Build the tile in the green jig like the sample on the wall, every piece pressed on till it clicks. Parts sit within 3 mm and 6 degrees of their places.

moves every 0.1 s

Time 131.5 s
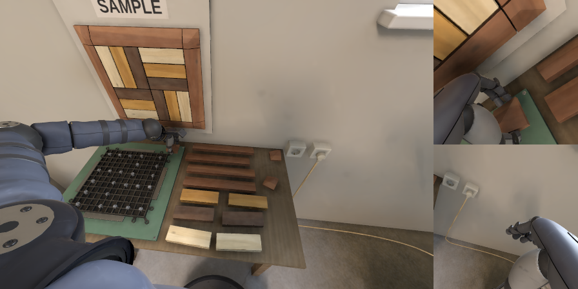C547 R615566267500600500542500591096t515488623i521606624m504606625r487607622l472604602e626550174 L451647385499600497489497401045t515483624i524423626m506423625r490458557l478459552e391566314 E524547

L500506504
L501512507
L502515507
L502513505
L500510503t501492499
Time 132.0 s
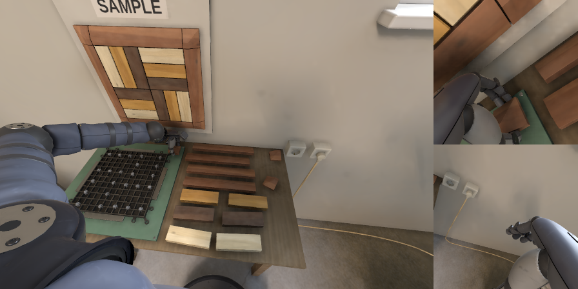C547 R615566267500600500542500591096t515488623i521606624m504606625r487607622l472604602e626550174 L451653388499600497489497401045t515483624i524423626m506423625r490458557l478459552e394569316 E524547

L500507501t501494500i500502500m500503500
Lt500498500i500501500m500501500
Lt500501500i500499500m500499500
L500500500t500502500i500498500m500498500
Lt500503500i500496500m500497500
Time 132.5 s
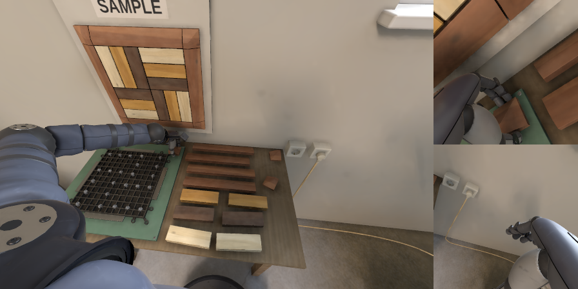C547 R615566267500600500542500591096t515488623i521606624m504606625r487607622l472604602e626550174 L451655388499600497489497401049t515485625i524421626m506421625r490458557l478459552e395570316 E524547

Lt500504500i500495500m500496500
Lt500504500m500496500r500501504l500502502
L500500500500500499500t500503500l501502503
Ll501502503
Lr500500502l501501503
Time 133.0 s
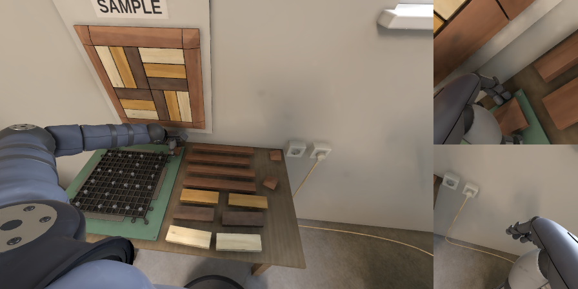C547 R615566267500600500542500591096t515488623i521606624m504606625r487607622l472604602e626550174 L452655388500600497489497401057t515489625i524417626m506417625r490459561l479461556e395570316 E524547

L499498499r500500502
L499490498r500500502l500500502
L500482495500500498500r500500502
L500482486500500494500r500500502l500500502
L499489477499500490500r500500502
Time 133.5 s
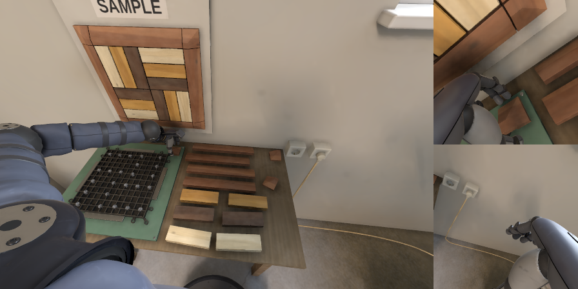C547 R615566267500600500542500591096t515488623i521606624m504606625r487607622l472604602e626550174 L451648384506600497489498401058t515490625i524417626m506417625r490459564l478462559e391567313 E524547

L498498478499500491500l500499501
L499505485499500494500r500501501
L500511494r500501501
L500515499
L500519499
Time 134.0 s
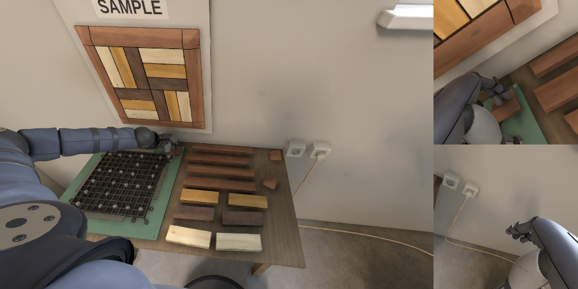C547 R615566267500600500542500591096t515488623i521606624m504606625r487607622l472604602e626550175 L451650380514599498488500401057t515490625i524417626m506419623r490460566l478461559e387565310 E524547

L500522497e506505506
L499521496m501496504
L499520496m501495506
Lm501494507
Lm501492507
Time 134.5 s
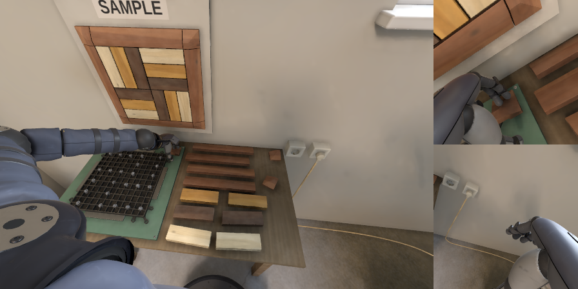C547 R615566267500600500542500591096t515488623i521606624m504606625r487607622l472604602e626550175 L451651381513599501489502401055t515490625i524417626m506421622r490460566l478461559e388566312 E524547

L499518495t500499500m500495506
L499509495i500501500m500496504
L501499495m500496504
L508492495495498500500m500495504
L519488493497495500500m500496503
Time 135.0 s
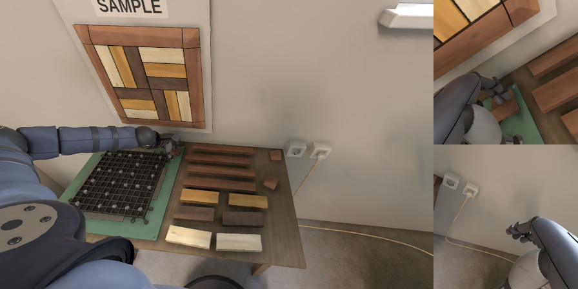C547 R615565267500600500542500591096t515488623i521606624m504606625r487607622l472604602e626550174 L454648378513599497491498400057t515489625i524417626m506415627r490460566l478461559e387564309 E524547

L535490489499490501500m500500501
L546495485499486502500m500503499
L551499484499485502500m500503498
L552500485500485502500e538521527
L551501485500485502500e544521527
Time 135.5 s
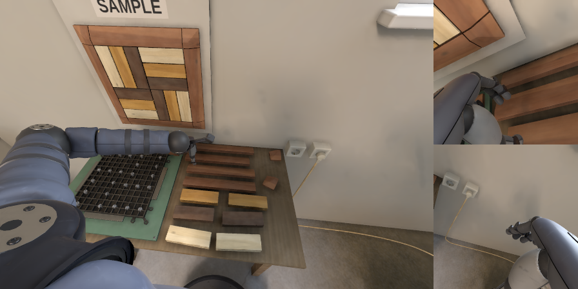C547 R615565267500600500542500591096t515488623i521606624m504606625r487607622l472604602e626550174 L478646370511599499516498401056t515489625i524417626m506418626r490460566l478461559e400573320 E524547

L551500484500485502500e549522525
L551500484499485502500e555522522
L552500484499485502500
L551500484499485502500
L550501484499485502500
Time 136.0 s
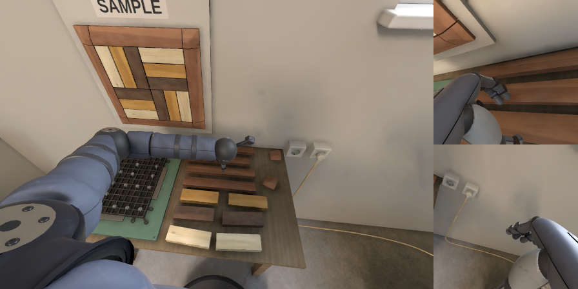C547 R615565267500600500542500591096t515488623i521606624m504606625r487607622l472604602e626550174 L506646361508600501543497410056t515489625i524417626m506418626r490460566l478461559e430585330 E524547

L550500485499485502500e564513505
L551500484499485502500
L551499484499485502500
L551500484499485502500
L551500484499485501500e565502485
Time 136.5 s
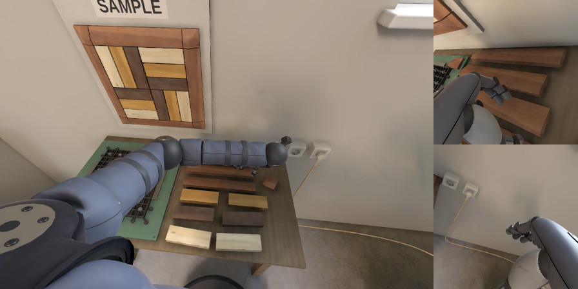C547 R615565267500600500542500591096t515488623i521606624m504606625r487607622l472604602e626550174 L533646353504600500567498426056t515489625i524417626m506418626r490460566l478461559e465591328 E524547

L550501484499485501500e565497481
L549501485499485501500e563490478
L545503486499487501500e560482477
L532506490499491501500e545482481
L518508495500494500500e528488486
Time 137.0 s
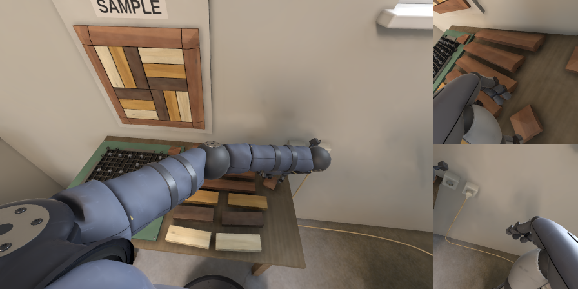C547 R615566267500600500542500591096t515488623i521606624m504606625r487607622l472604602e626550174 L554648345501600499582498443056t515489625i524417626m506418626r490460566l478461559e496585317 E524547

L507506499
L502502500500499499500
hold
hold
L499508500
